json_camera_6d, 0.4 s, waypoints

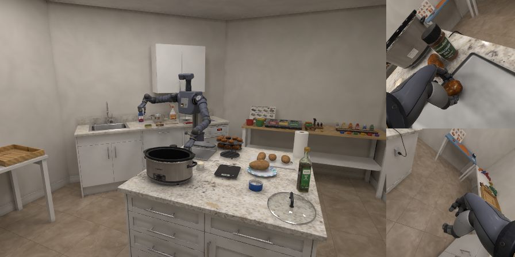R -593 -171 2658, 0 97 23, -50 20 -84, 22, tips 15 21 124, 15 73 126, 7 43 74, -10 40 66, -21 39 59. L -52 234 2063, 0 97 22, 62 -18 77, 34, tips 15 -22 124, 24 -71 126, 7 -70 125, -10 -40 64, -21 -40 57. Base. Camera 715, 0 -97 -22
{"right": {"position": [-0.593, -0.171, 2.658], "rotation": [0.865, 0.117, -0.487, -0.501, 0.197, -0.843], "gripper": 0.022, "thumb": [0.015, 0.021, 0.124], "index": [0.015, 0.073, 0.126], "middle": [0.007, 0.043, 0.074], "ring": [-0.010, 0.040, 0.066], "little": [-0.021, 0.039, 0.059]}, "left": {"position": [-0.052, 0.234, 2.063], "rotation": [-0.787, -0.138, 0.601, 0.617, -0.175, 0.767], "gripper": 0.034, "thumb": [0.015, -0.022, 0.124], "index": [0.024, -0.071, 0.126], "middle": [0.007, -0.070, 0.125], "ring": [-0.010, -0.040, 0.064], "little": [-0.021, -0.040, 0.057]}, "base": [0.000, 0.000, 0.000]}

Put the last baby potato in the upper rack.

{"right": {"position": [-0.593, -0.171, 2.657], "rotation": [0.870, 0.115, -0.480, -0.494, 0.197, -0.847], "gripper": 0.022, "thumb": [0.015, 0.021, 0.124], "index": [0.015, 0.073, 0.126], "middle": [0.007, 0.043, 0.075], "ring": [-0.010, 0.040, 0.066], "little": [-0.022, 0.039, 0.059]}, "left": {"position": [-0.052, 0.212, 2.058], "rotation": [-0.785, -0.137, 0.605, 0.620, -0.173, 0.765], "gripper": 0.019, "thumb": [0.016, -0.039, 0.121], "index": [0.023, -0.061, 0.124], "middle": [0.006, -0.061, 0.123], "ring": [-0.010, -0.040, 0.059], "little": [-0.021, -0.040, 0.054]}, "base": [0.000, 0.000, 0.001]}
